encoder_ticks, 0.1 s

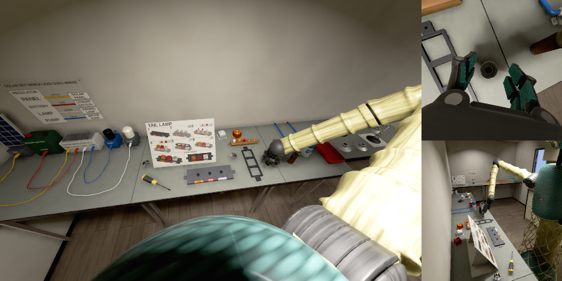R joints 153 66 -19 129 -140 -50 -54, 481 -590 81, 28 -36 -89, -79 -61 0, 66. Torso joints 808. Base. Head -22 46. Camera 124 -31 807, 64 -26 -72, -37 -93 0
3784,2804,1826,3513,450,1474,1432,66,808,0,0,2048,1798,2572

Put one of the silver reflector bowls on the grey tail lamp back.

3720,2848,1876,3491,420,1456,1429,66,808,0,0,2048,1799,2572
